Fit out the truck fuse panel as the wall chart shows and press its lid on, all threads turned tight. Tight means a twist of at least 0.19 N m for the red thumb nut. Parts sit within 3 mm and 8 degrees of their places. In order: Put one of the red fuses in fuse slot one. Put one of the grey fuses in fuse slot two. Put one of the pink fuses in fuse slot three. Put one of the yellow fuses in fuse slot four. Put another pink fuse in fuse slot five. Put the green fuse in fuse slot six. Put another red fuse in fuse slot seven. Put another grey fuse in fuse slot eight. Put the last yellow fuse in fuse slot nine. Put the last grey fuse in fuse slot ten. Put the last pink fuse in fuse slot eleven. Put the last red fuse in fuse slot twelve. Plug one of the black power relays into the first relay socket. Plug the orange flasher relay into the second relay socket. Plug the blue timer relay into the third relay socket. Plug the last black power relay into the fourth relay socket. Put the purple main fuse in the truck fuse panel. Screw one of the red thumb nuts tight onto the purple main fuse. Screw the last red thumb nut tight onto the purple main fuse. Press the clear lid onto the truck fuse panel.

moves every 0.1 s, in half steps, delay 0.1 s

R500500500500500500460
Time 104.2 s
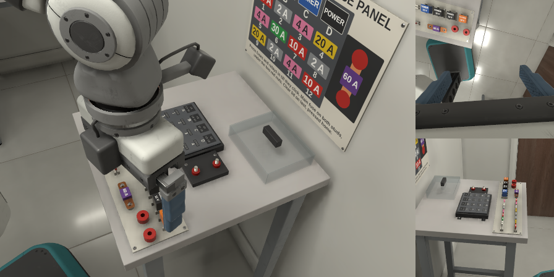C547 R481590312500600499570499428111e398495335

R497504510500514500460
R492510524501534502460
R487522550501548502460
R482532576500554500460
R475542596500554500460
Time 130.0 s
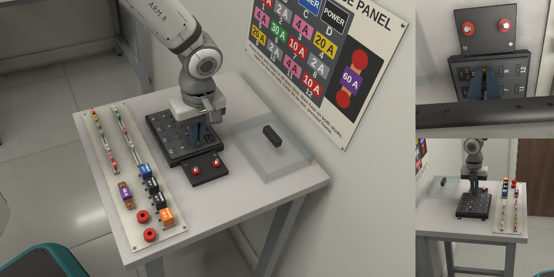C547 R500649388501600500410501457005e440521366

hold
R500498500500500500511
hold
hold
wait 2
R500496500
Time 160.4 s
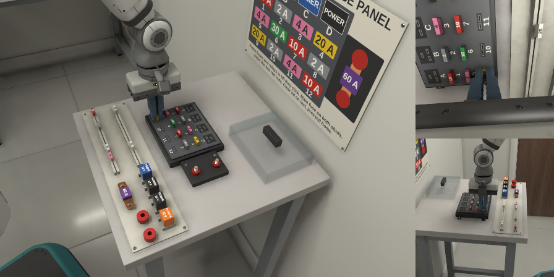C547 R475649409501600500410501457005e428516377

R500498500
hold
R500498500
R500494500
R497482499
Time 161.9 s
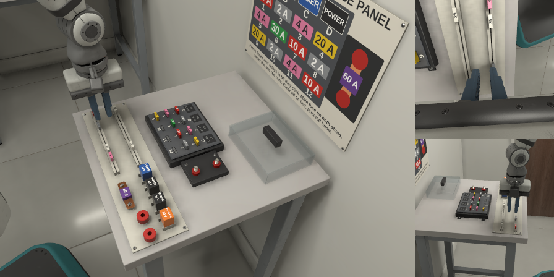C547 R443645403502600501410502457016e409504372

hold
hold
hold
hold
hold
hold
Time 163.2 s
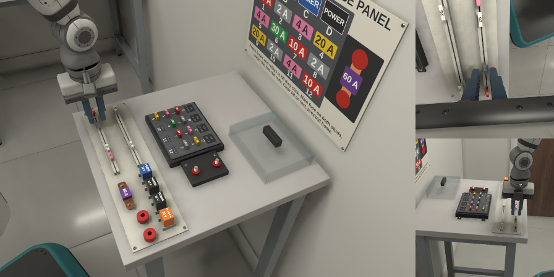C547 R441648402501600501410501457016e411506374

R498528501498500501485
R498518501
R500508500
hold
hold
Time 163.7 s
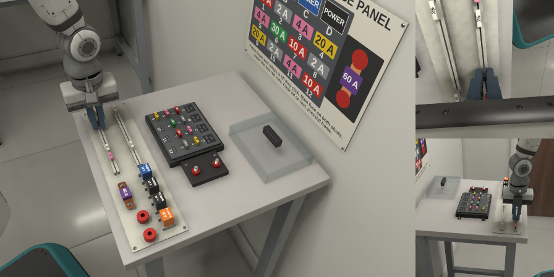C547 R441652403501600500410501457005e414508377

hold
R500498500
R500486500
R502472499
R518456497
R542452497
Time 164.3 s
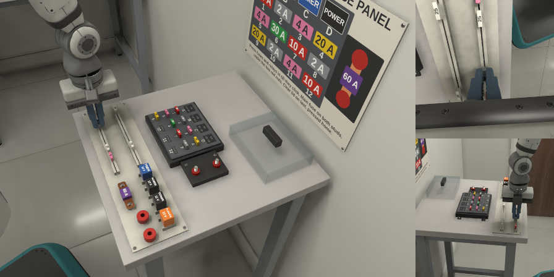C547 R442649402501600500410501457005e411505374

R572466498
R595488495
R607500495500500500500
R607502495
R601500495
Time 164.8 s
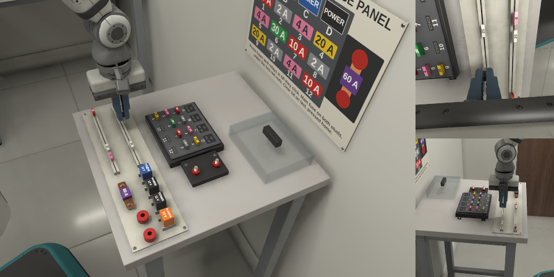C547 R463643401500600500410500457005e420508371

R588502496
R563508497
R538514498
R516512498
hold
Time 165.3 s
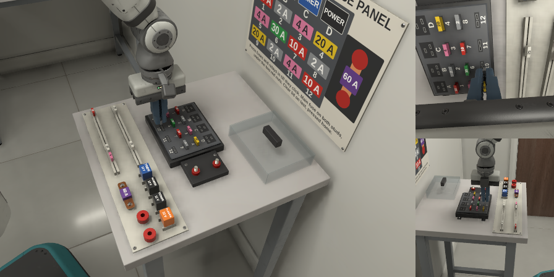C547 R479645400501600500410501457005e428514371

hold
R498498501
hold
R500504500
R500512500
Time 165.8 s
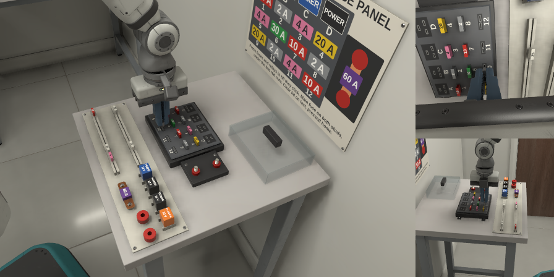C547 R480646400501600500410501457005e428514371

R500520500
R498522501
R500522500
R500522500
R500518500
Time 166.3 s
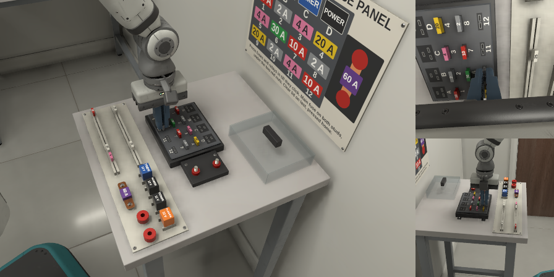C547 R480649400501600500410501457005e430516373

R500502500
R500496500
hold
hold
R500498500500500500511
hold
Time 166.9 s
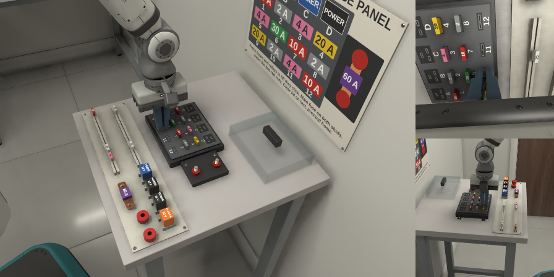C547 R480649400501600500410501457005e430516373

hold
hold
hold
R500496500
R499482498
R494470496
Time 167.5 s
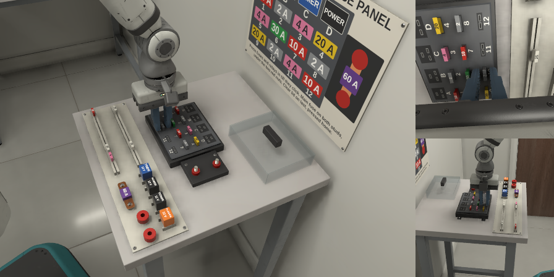C547 R480648400501600500410501457016e429515372

R471470475
R443480453
R421490434
R414498428
R415502430
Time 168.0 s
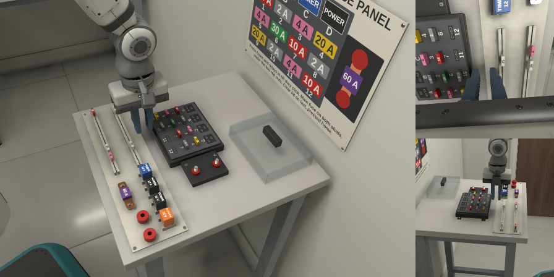C547 R466644389501600500410501457016e420507365

R423504435
R443510453
R465516471
R485514489
hold
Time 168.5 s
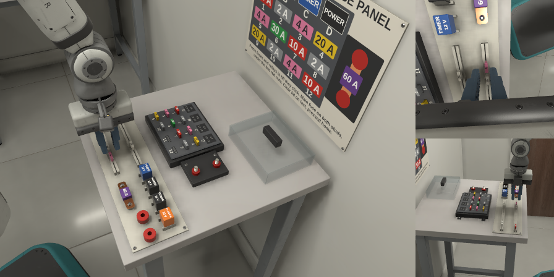C547 R453646378501600500410501457016e415503361

hold
hold
R500510500
R500522500
R500530500
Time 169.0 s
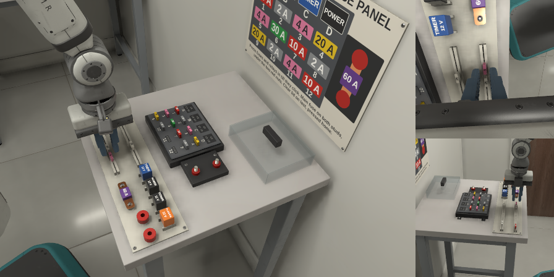C547 R453648378501600500410501457016e417505362

R500528500500500500485
R500518500
R500508500
hold
hold
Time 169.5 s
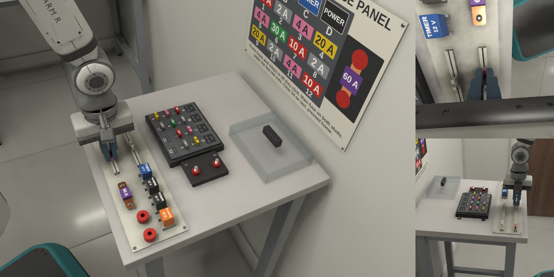C547 R453652378501600500410501457005e421507363

hold
R500500500
R500486500
R505468502
R526454511
R554456524
R583472536
R601490544
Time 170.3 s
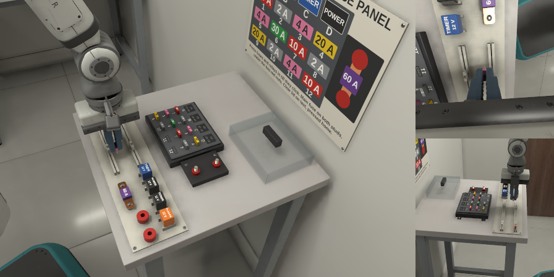C547 R460644381501600500410501457005e418505362

R605500545
R598502541
R570508531
R544514519
R518512508
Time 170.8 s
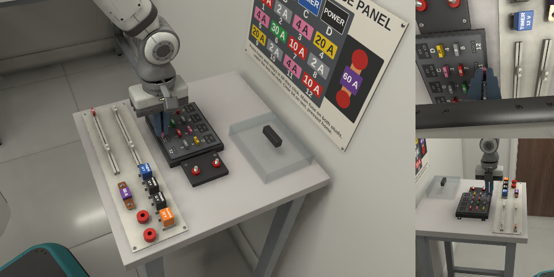C547 R482644391500600500410500457005e430513367

hold
R500500500
hold
R500500500
R500504500
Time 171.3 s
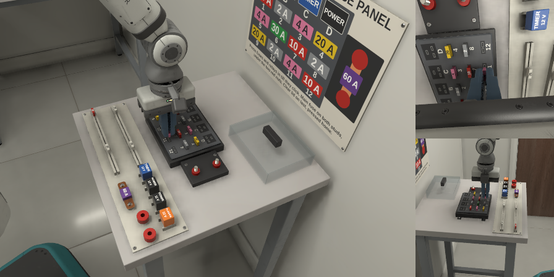C547 R484646391501600500410501457005e430514367

R500512500
R500520500
R500522500
R500522500
R500524500
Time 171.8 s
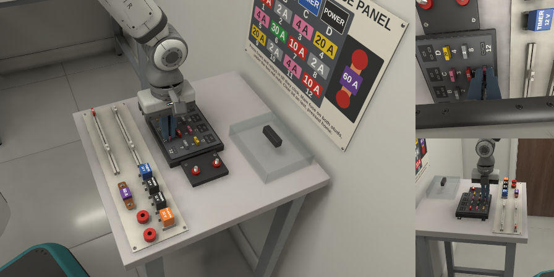C547 R484648391501600500410501457005e432515368

R500518500
R500504500
R500498500
hold
hold
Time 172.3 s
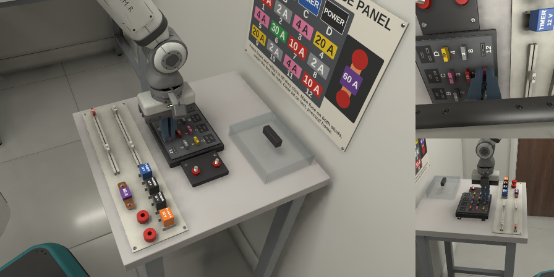C547 R484649391501600500410501457005e432516368

R500500500502500499511
hold
R500500500500500500500
hold
hold
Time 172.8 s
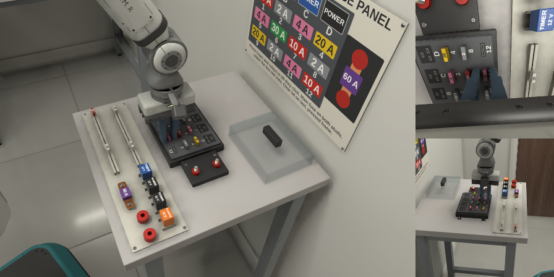C547 R484649391501600500410501457016e432516368

R500496500
R500484500
R494472502
R470470512
R441478525
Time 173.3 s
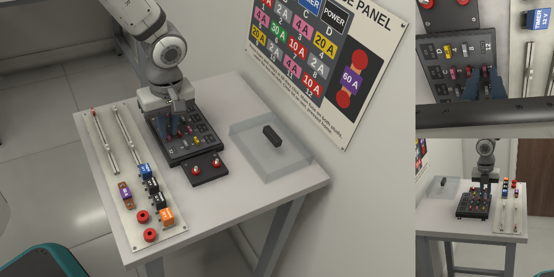C547 R482645392501600500410501457016e429513367

R418488538
R406496545
R400502546
R400502546
R402502545
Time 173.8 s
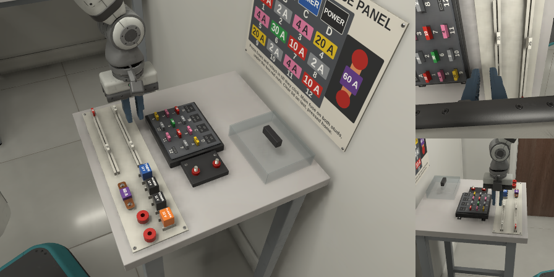C547 R459644403501600500410501457016e416507372

R402500547
R408502545
R418502538
R442510527
R465516516
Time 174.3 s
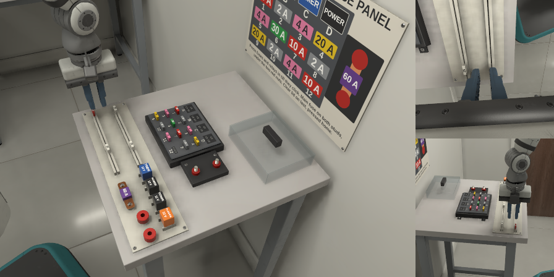C547 R438645414501600500410501457016e406505378

R486514508
hold
hold
hold
R500510500
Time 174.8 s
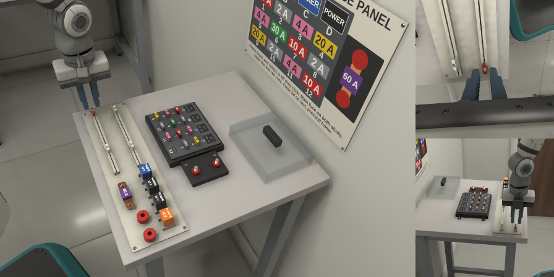C547 R436646415501600500410501457016e406506379

R500522500
R500530500
R500526500500500500485
R500518500
hold
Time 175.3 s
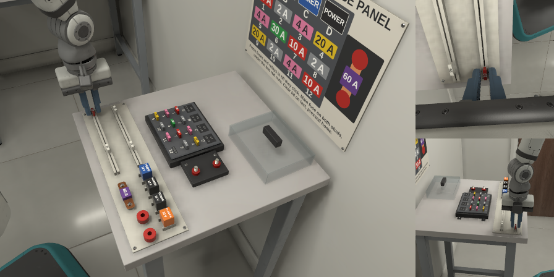C547 R436652415501600500410501457006e409509383

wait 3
R500500500
R500486500
R503468497
R526454484
R552454469
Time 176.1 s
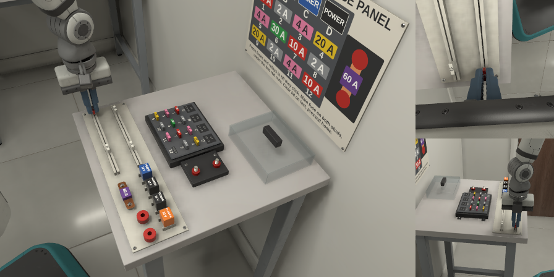C547 R436648414501600501410501457005e407506379

R563472465
R559490464
R553500466
R554500468
R554500468
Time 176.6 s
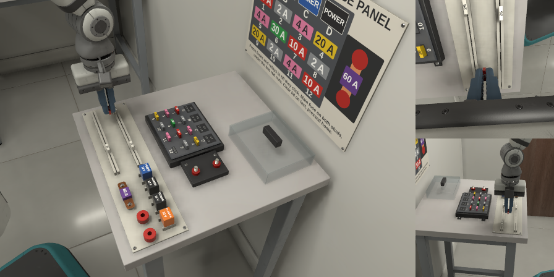C547 R451643405501600501410501457005e413506372

R552500469
R554500468
R553500466
R554500468
R552500469
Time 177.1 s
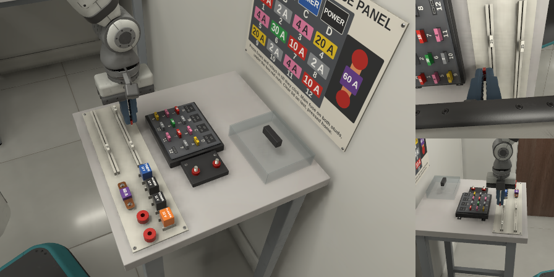C547 R464643397501600501410501457005e420508368

R552500469
R555500466
R569500458
R582502451
R569508458
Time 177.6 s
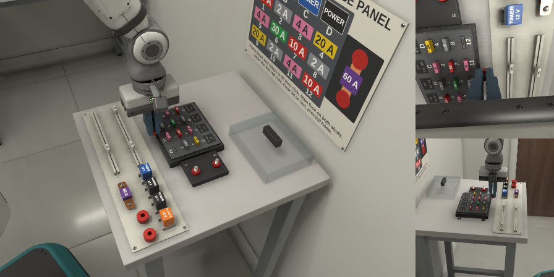C547 R480643388501600500410501457005e428511364

R544514474
R519510488
hold
hold
hold
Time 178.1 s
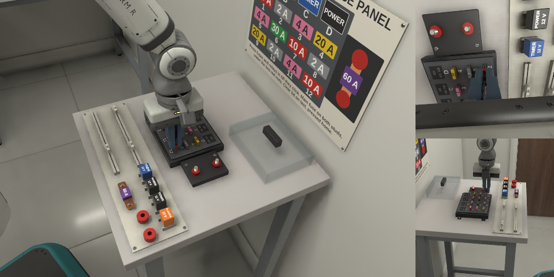C547 R488645382501600500410501457005e432514362

hold
R499508503
R499518503
R500524500
R500522500
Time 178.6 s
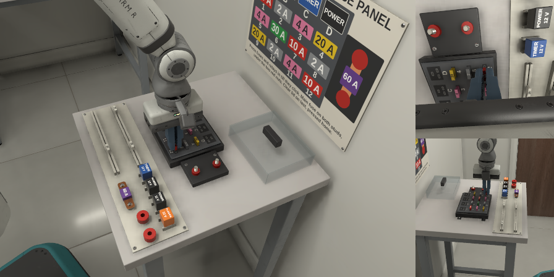C547 R488648383501600500410501457005e434515363

R500522500
R500524500
R500512500
R500500500
R500498500
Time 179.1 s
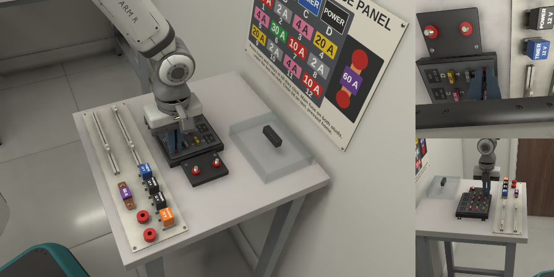C547 R488649383501600500410501457005e435516363

hold
hold
R500500500500500500511
hold
hold
hold
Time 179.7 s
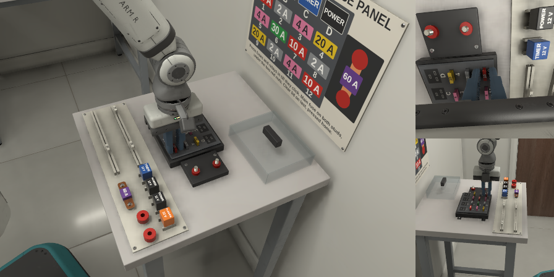C547 R488649383501600500410501457016e435516363

hold
R500496500
R500484500
R499472496500500500515
R492464480
R481466456
R471476430
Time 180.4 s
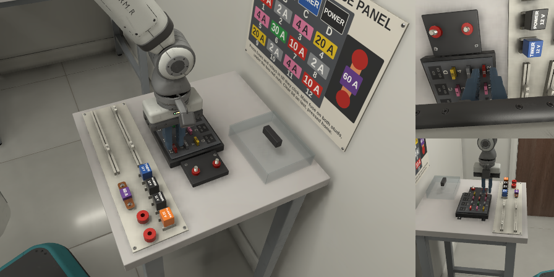C547 R487644380501600500410501457024e430511360

R465488415
R465496411500500500500
R469500420
R476506445
R486514469
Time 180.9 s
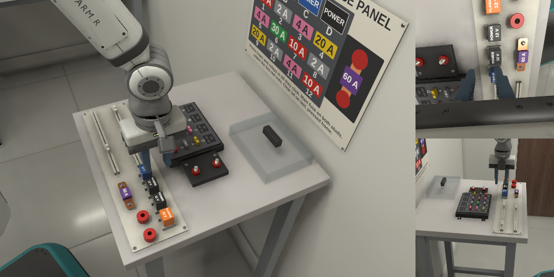C547 R479641360501600501410501457031e425506350

R495512487
R498506494
hold
hold
hold
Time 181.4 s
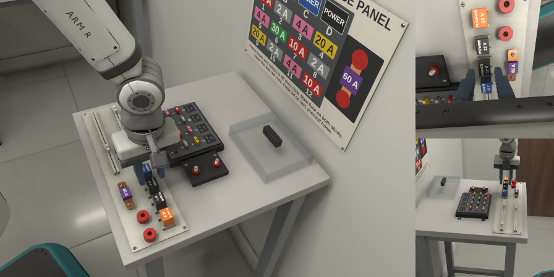C547 R477643358501600500410501457031e425507349

R500512500
R500526500
R500534500
R502532499500500500479
R500520500
R500510500
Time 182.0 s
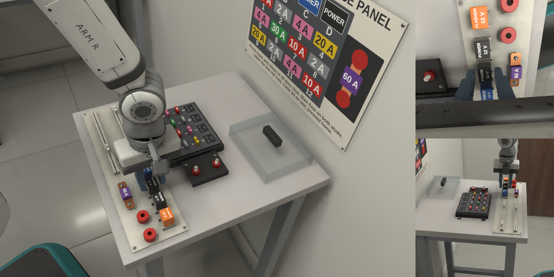C547 R477650357501600500410501457027e431510350

hold
hold
hold
R500498500
R500486500
R501468502
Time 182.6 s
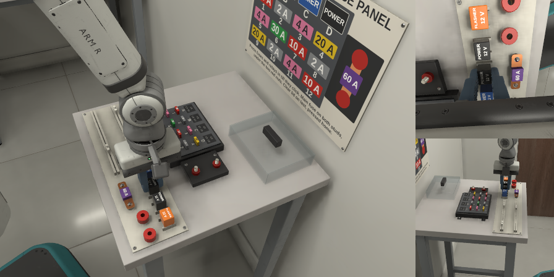C547 R478649358501600500410501457020e430510350

R504446516
R509436533
R520454567
R528480594
R533500612
